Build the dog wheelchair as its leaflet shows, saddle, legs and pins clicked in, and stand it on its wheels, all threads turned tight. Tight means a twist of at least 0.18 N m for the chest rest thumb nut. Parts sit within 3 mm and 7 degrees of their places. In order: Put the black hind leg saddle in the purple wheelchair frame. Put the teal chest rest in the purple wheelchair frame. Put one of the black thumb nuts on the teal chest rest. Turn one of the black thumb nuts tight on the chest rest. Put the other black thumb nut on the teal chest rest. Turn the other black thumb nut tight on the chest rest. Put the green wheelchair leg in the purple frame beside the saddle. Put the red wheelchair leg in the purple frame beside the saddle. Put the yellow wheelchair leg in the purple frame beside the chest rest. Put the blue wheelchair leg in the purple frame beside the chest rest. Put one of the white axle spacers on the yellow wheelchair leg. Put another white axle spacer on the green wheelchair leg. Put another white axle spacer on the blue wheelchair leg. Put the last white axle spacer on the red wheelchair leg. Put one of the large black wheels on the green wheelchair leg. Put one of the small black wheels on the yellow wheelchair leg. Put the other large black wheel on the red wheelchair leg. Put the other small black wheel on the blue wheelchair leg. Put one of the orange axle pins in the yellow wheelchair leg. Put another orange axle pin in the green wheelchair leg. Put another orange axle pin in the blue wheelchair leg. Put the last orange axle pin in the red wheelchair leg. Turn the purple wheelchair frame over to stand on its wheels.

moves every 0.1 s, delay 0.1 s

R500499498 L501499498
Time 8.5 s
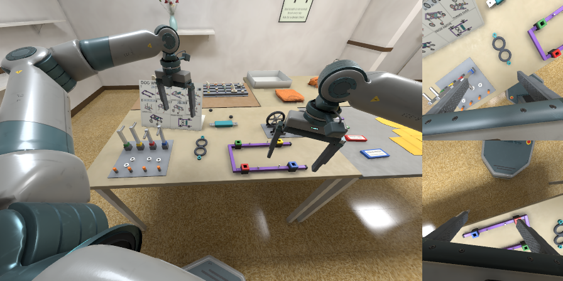C544 R569595326500600500408500539128e639543281 L465585386500600500592500461128e392530343 E524543

R501497498 L500497498
R501492499e500494501 L500491498e502493502
R501484499e500485501 L500483499e502484501
R500475499e500477501 L501474499e503476502
R500468498e499472501 L501468498e503472502
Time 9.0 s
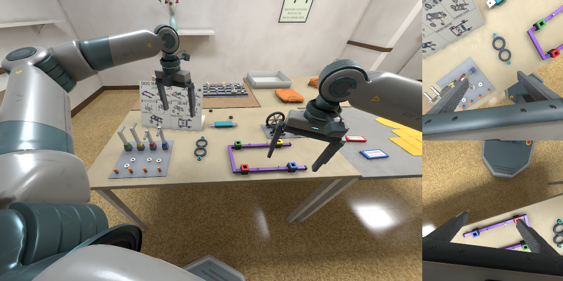C544 R569595326500600500408500539128e639543281 L465585386500600500592500461128e392530342 E524543

R500465498e499470501 L501465498e504470502
R500466498e499470501 L501466498e503470501
R501472498e500474500 L500471499e503473501
R501476499e500478500 L500475499e502476502
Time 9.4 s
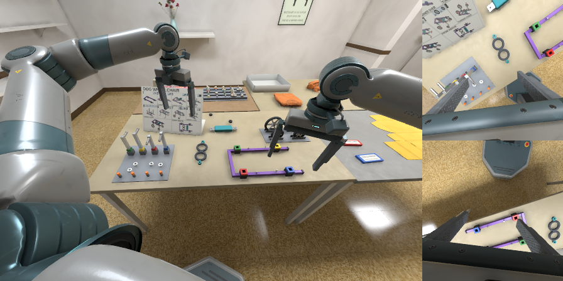C544 R569594326500600500408500539128e639542281 L465584386500600500592500461128e393529343 E524543

R501475499e500477500 L500474499e502475502
R500472499e500474501 L501471498e503473502
R500472498e500473501 L501471498e503473502
R500474498e500475501 L501473498e502473502
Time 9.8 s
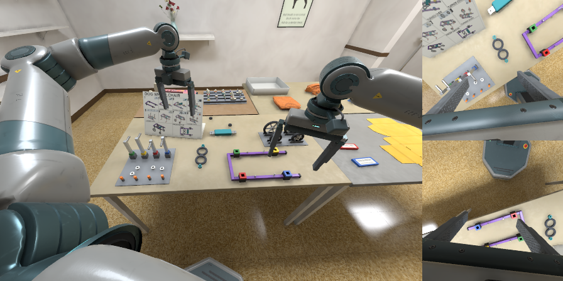C544 R569594326500600500408500539128e639542281 L465584386500600500592500461128e393529342 E524543

R501478498e500478500 L500478498e502475502
R501486499e500485500 L500485498e502483502
Re500492500
hold
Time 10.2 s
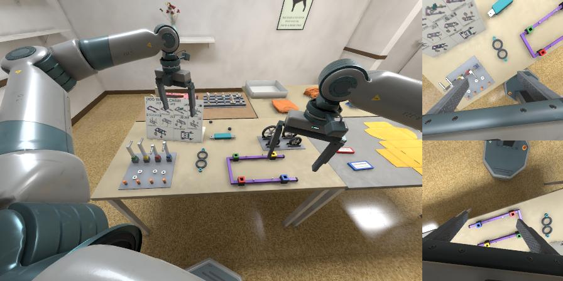C544 R569595326500600500408500539128e639543281 L465585386500600500592500461128e392530343 E524543

L501498499
R500498498 L501498499
hold
hold
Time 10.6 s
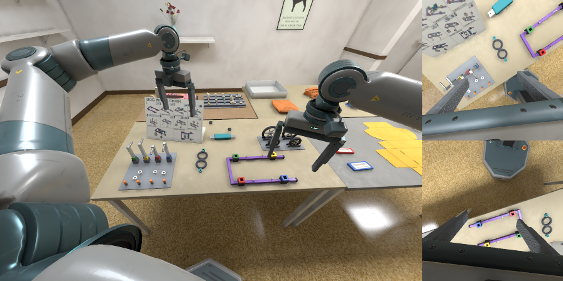C544 R569595326500600500408500539128e639543280 L465585386500600500592500461128e392530342 E524543

B501501501
B506504507
B514511518
B523519530
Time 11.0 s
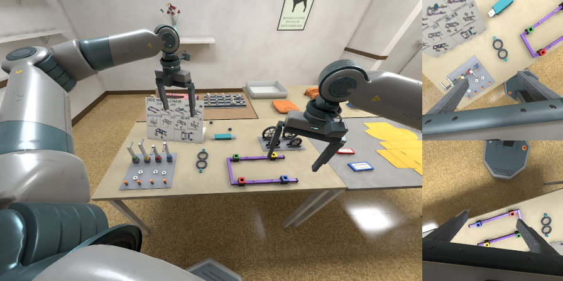C543 R569595326500600500408500539128e639543281 L465584386500600500592500461128e392530343 E524543

B532527541
B539534550
B544538557
B547541561
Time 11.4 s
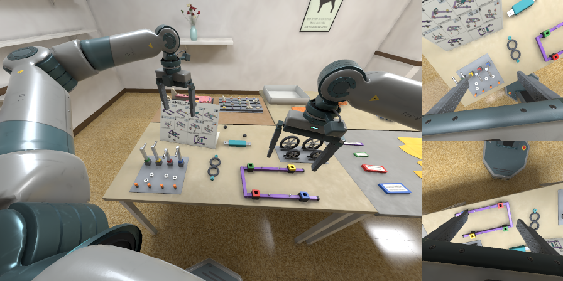C543 R569595327500600500408500539128e638543282 L465585387500600500592500461128e392530344 E524543

B549542564
B548542563
B545540560
B541536554
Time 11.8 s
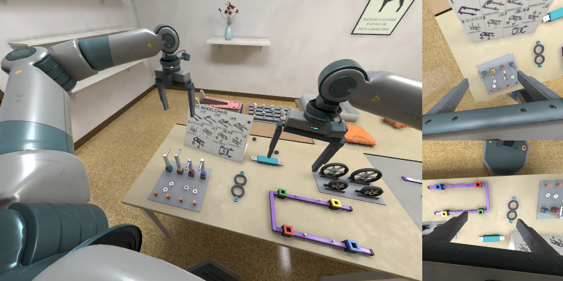C544 R569595325500600500408500539128e639543280 L465585386500600500592500461128e392530342 E524543

B535530546
B528523536
B519516525
B509508513
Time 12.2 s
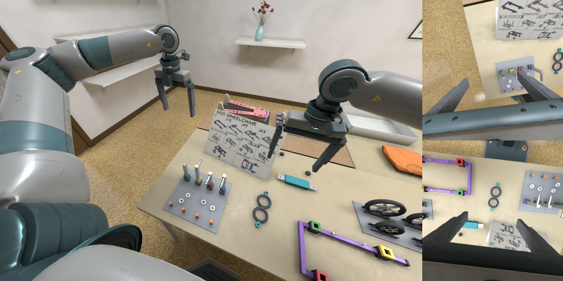C544 R569595325500600499408501539128e640542278 L465585385500600499592499461128e393530340 E524543

hold
hold
hold
hold
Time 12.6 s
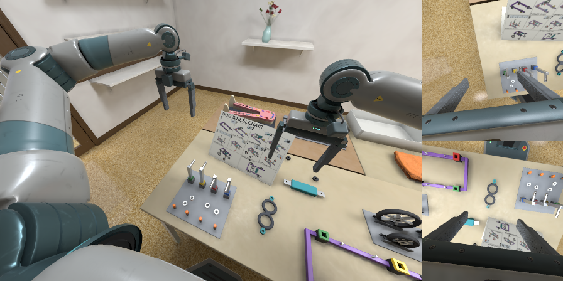C544 R569595325500600500408500539128e640542280 L465584385500600500592500461128e393530342 E524543

hold
hold
hold
hold
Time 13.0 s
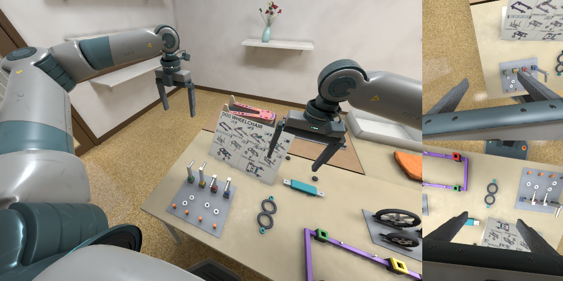C544 R569595326500600500408500539128e639543280 L465585386500600500592500461128e393530342 E524543

hold
hold
hold
R500511497500500500460
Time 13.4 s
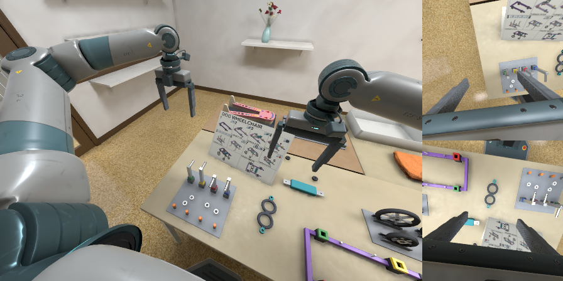C544 R569595326500600500408500539128e639543281 L465585386500600500592500461128e392530343 E524543

R500524494500501500460
R501544490500502500473
R501559488500503500500
R500569487500503500500
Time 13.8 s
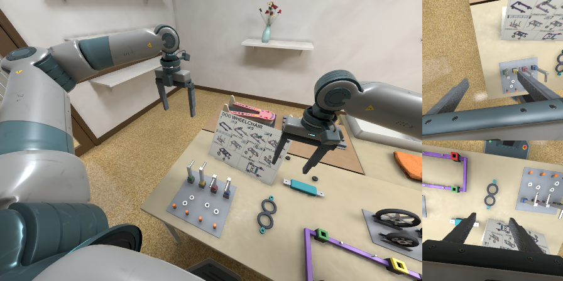C544 R569602325500600500408500540086e640547280 L465585386500600500592500461128e393530342 E524543

R499573486501503500500
R499574486501503500500
R500574486501503500500e504545489
R500573486500503501500e501544489
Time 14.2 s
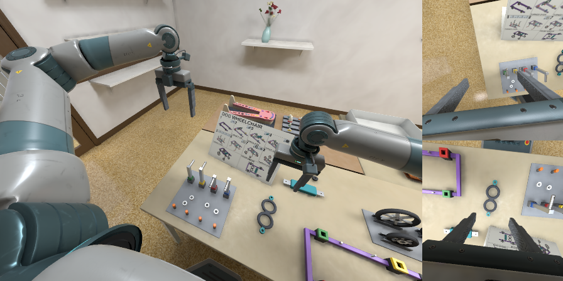C544 R569630320500600500410500544086e642566277 L465585386500600500592500461128e392530342 E524543

R500572487500503501500e500544488
R499571488500503500500e498543489
R500567490501503500500
R500554492
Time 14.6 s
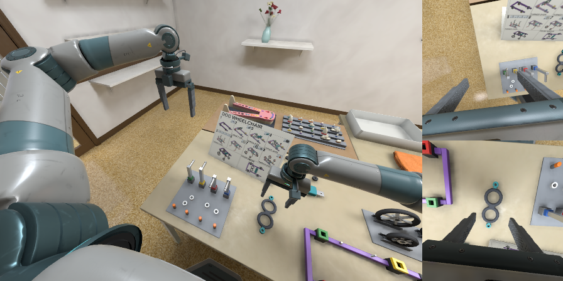C544 R569651317500600499412500547086e642577274 L465585386500600500592500461128e392530343 E524543

R500539494
R500521496
hold
R500502499
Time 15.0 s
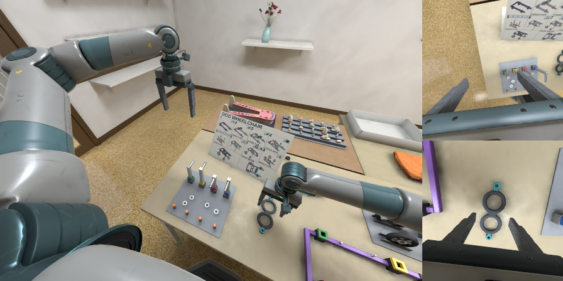C544 R568667315500600500412500548086e641587272 L465585386500600500592500461128e392530343 E524543

hold
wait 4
R501498498
hold
hold
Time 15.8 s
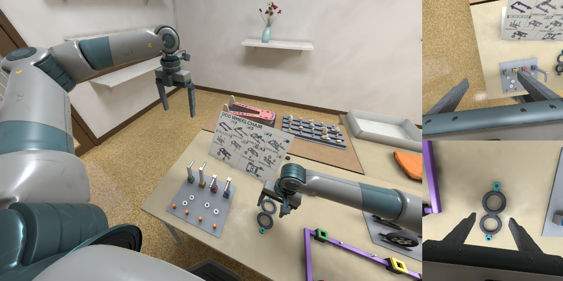C544 R568668315500600500412500548086e641587272 L465585386500600500592500461128e392530343 E524543

R500499498
hold
hold
R500507498
R500514498
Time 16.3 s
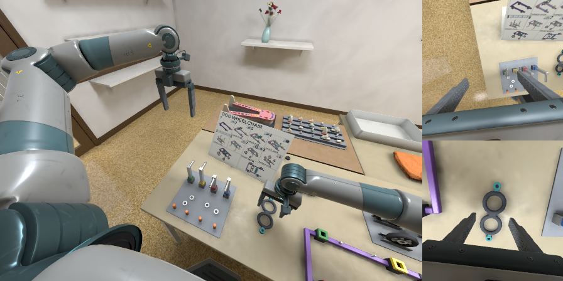C544 R568668314500600500412500548086e641587271 L465585386500600500592500461128e393530343 E524543

R500524498
R501528498
R501525498
R500517498
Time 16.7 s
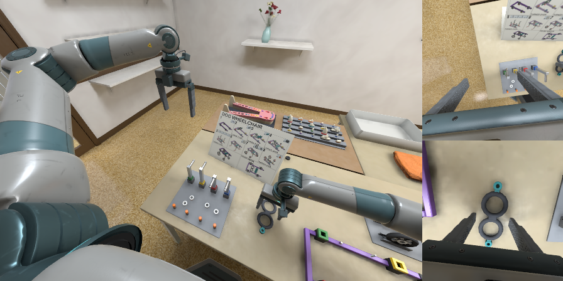C544 R569676314500600500412500548086e640591271 L465585386500600500592500461128e393530343 E524543

R500508499
R500503499
hold
hold
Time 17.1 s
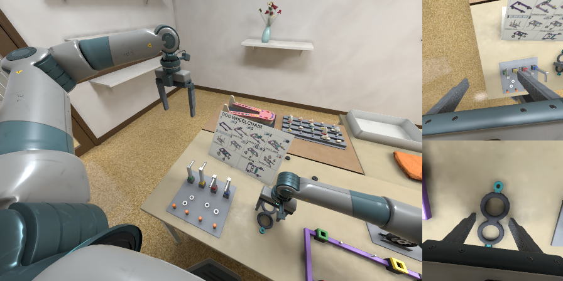C544 R568679314500600500412500548086e639593270 L465585386500600500592500461128e393530343 E524543

R500499499500500500460
R500499499500500500460
R501499499500500500460
R501499499500500500490
R501498499500500500490
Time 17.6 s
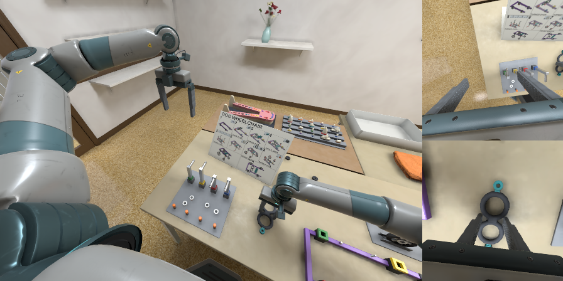C544 R568679314500600500412500548054e639593270 L465585386500600500592500461128e393530343 E524543

R501491498500500500490
R502483497
R508473491
R517469483500499500500
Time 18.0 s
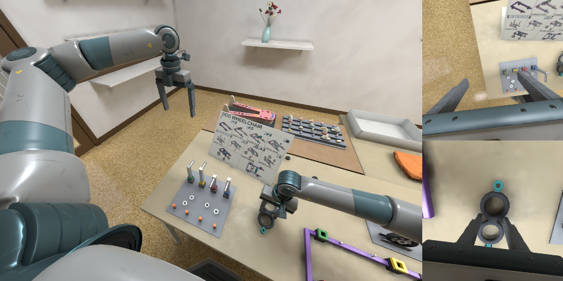C544 R569676314500600500412500548054e640592270 L465585386500600500592500461128e392530342 E524543

R531471471500498500500
R543478460500497500500
R553484452500497500500
R557487448500497500500
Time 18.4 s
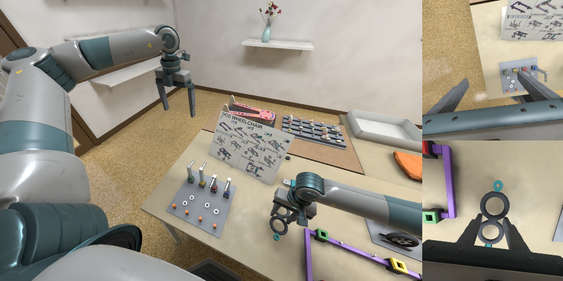C544 R580667304500600501411500546054e648586261 L465585386500600500592500461128e393530342 E524543

R559488446499497500500
R559488445499497500500
R559488445499497500500e524471419
R558489446499496500500
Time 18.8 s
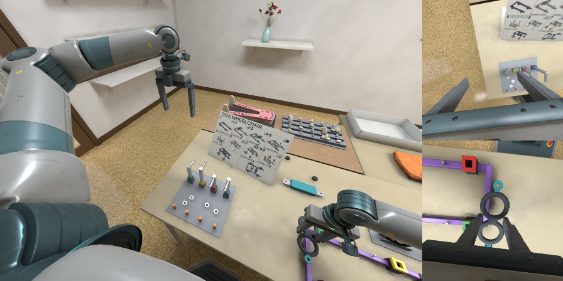C544 R600663287500600500410500543054e661578236 L465585386500600500592500461128e392530343 E524543

R555491448
R550496453500497500500
R540506462500498499500
R529515472500498499500
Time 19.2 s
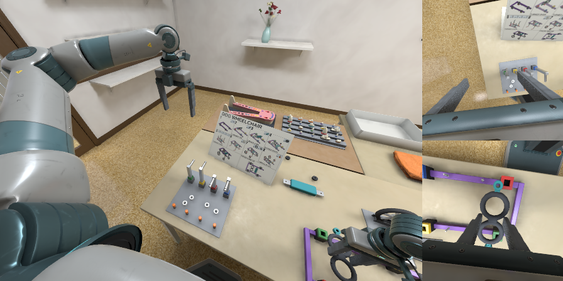C544 R618660271499600500408499539054e667569208 L465584386500600500592500461128e392530343 E524543

R517520484
R508520492
R503514497
hold
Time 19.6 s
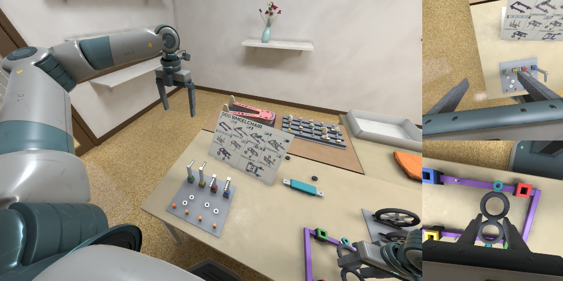C544 R625667266500600500408500538054e666568198 L465585386500600500592500461128e392530343 E524543

hold
hold
hold
hold
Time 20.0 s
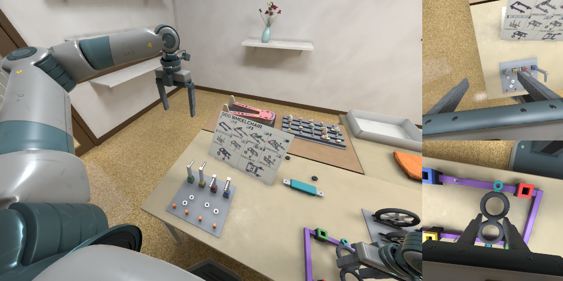C544 R625668266500600500408500538054e666569198 L465585386500600500592500461128e392530343 E524543

hold
hold
R499499500
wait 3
R499501500499500500500
R499502501
R499504501
R500505500
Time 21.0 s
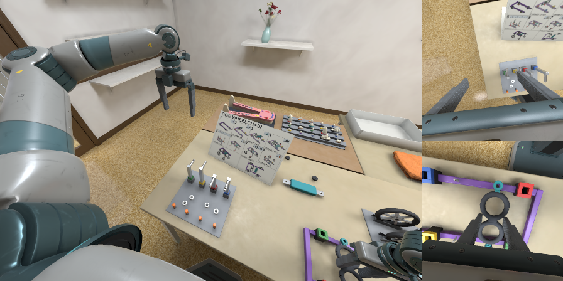C544 R625669266500600499408500538054e666569200 L465585386500600500592500461128e392530343 E524543

R500507499
R500508499
R499506499
R499503499
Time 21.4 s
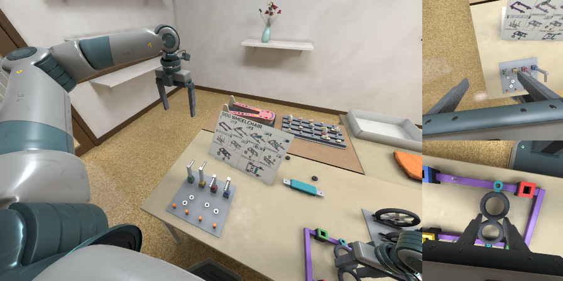C544 R625671266500600499408500538054e666570200 L465585386500600500592500461128e392530343 E524543

hold
hold
hold
R499504499500500501500
R499509499
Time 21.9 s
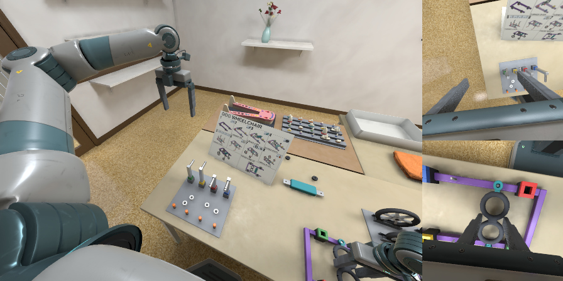C544 R625672266500600499407500538054e666570201 L465585386500600500592500461128e392530343 E524543

R499512499
R499511499
R499511499
hold
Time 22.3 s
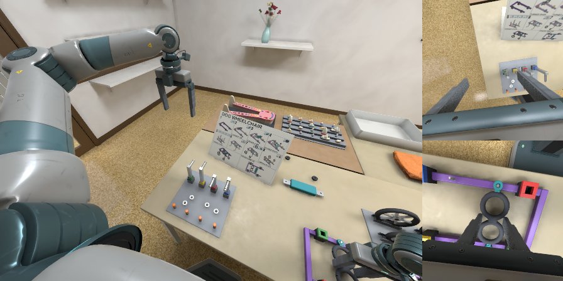C543 R625674267500600499408500538054e666571201 L465585386500600500592500461128e393530343 E524543

R499510499
hold
hold
R499503499
R499497499
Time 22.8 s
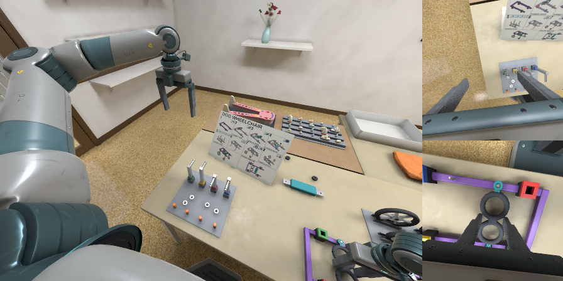C543 R625674267500600499408500538054e667571202 L465585386500600500592500461128e393530344 E524543

R499496499
hold
hold
hold
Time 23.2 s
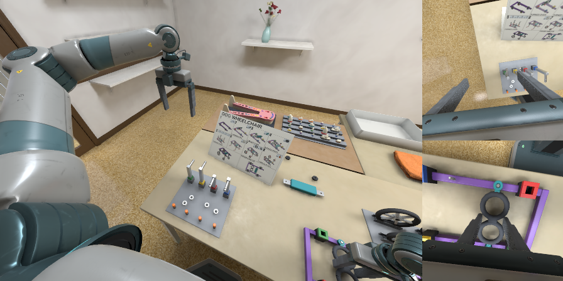C544 R624673266499600499408500538054e666571201 L465584386500600500592500461128e392530343 E524543

hold
hold
hold
E489500
E465500
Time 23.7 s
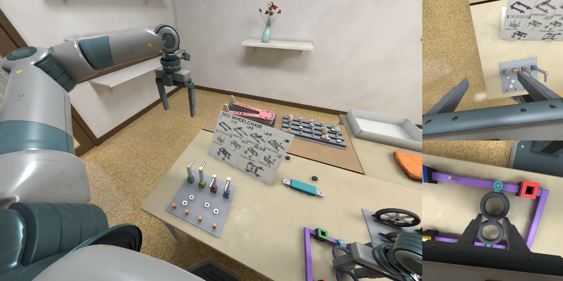C544 R624673266499600499407499538054e666571201 L465584386500600500592500461128e392530343 E524543

E435500
E414500
E415500
E438500
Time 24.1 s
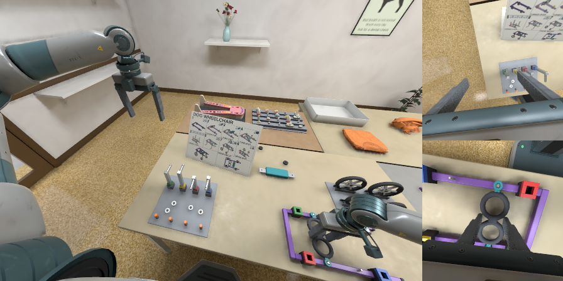C544 R611673296499600499401499513054e668571243 L426584371500600500599500486128e367530310 E509543

hold
hold
hold
hold
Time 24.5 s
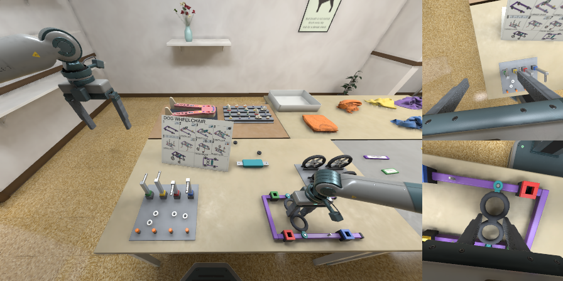C544 R598673313499600499400499497054e663571270 L404584356500600500600500502128e355530287 E500543

hold
hold
R500499499
R500501499500500499514
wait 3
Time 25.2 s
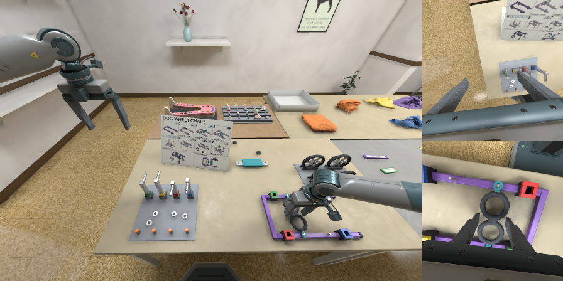C544 R598674313500600499400500496068e663571271 L403585356500600500600500502128e355530287 E500543

R500498499
R500492499e500493503
R499483501e501490502
R497474506500504500500e501489503
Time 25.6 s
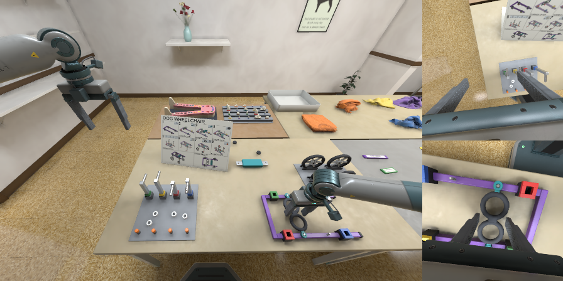C544 R598672313500600499400500496068e663570271 L403585356500600500600500502128e355530287 E500543

R493470514500509500512
R487474528500517500500
R481482541500525500500
R477490552500532500500
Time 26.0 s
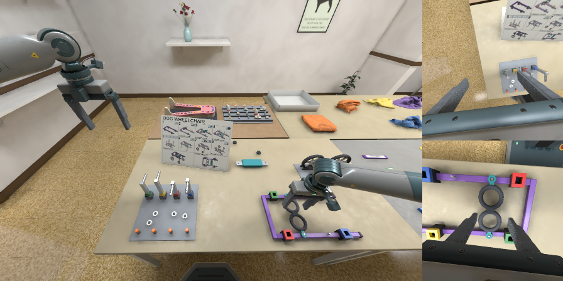C544 R595664319500600499400500509080e662568273 L403585356500600500600500502128e355530287 E500543

R474494558500536499500
R473496561501538499500
R472497561501538499500
R472497562501538500500e465508549
